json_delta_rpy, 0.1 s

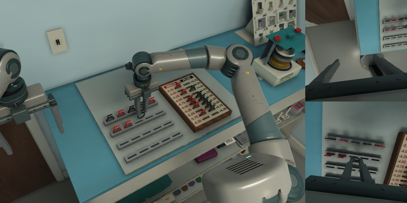R 612 -84 95, 0 0 -100, -1 -100 0, 23. L 501 320 327, 0 0 -100, 0 -100 0, 128. Base. Camera 21 271 917, 55 -38 -74, -52 -85 5

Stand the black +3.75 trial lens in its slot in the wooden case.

{"right": {"position": {"x": 5.4, "y": -20.7, "z": 5.0}, "grip": 0.00}}
